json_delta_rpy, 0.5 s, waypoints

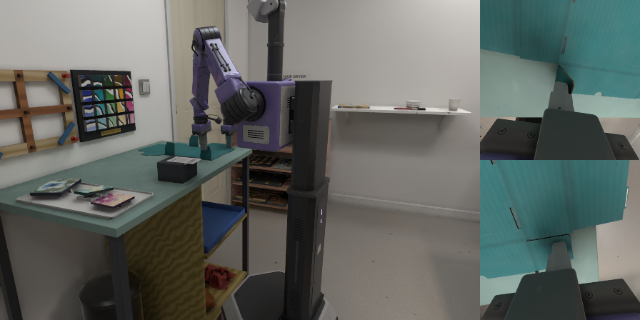R 433 -279 15, 0 -1 -100, 9 -100 1, 0. L 411 -12 63, 1 -13 -99, 8 -99 13, 0. Base. Camera -459 1161 383, 48 -84 -26, -87 -50 0

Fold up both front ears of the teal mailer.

{"right": {"position": {"x": 3.0, "y": -35.1, "z": 1.6}, "rotation": {"roll": 0.5, "pitch": 0.1, "yaw": 0.0}}, "left": {"position": {"x": 3.8, "y": -37.7, "z": -49.7}, "rotation": {"roll": -7.7, "pitch": -0.4, "yaw": 0.1}}, "base": {"forward": -0.1, "left": 0.0, "turn_left": 0.1}}
